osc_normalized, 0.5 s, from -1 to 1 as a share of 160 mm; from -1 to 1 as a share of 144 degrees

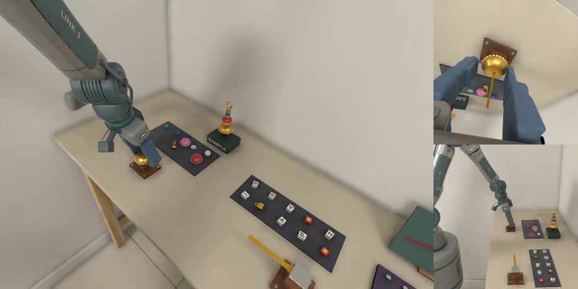R 497 190 53, 29 7 -95, 4 100 9, 52. Camera 192 -191 503, 67 32 -66, 51 -86 10

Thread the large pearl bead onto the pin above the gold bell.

[0.006, 0.017, 0.097, 0.000, 0.000, 0.000, -0.15]
